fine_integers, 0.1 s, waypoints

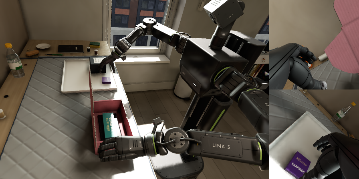R 530 -296 87, 0 0 -100, 100 -7 0, 75, tips 13 -5 105, 18 83 105, 3 83 105, -11 84 102, -23 82 89. L 611 326 188, 49 -29 -82, -86 0 -51, 53, tips 12 -6 105, 18 -72 105, 3 -72 105, -10 -73 102, -23 -74 92. Base. Camera 672 596 644, -29 -74 -60, -95 27 13
53007,-29560,8707,22955,21445,-7,7537,1282,-482,10469,1790,8321,10508,349,8309,10506,-1088,8387,10248,-2292,8206,8885,61054,32595,18833,-19258,20895,-8520,5337,1243,-633,10459,1768,-7247,10528,346,-7215,10529,-1040,-7272,10220,-2269,-7421,9163,0,0,0

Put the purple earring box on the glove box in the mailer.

53224,-29543,6095,22891,21489,-86,7512,1289,-477,10472,1780,8260,10511,350,8356,10503,-1084,8407,10245,-2318,8345,8863,61017,32658,18837,-19280,20998,-8473,5272,1290,-682,10468,1765,-7258,10527,344,-7198,10527,-1043,-7255,10219,-2267,-7419,9165,-46,-20,-4
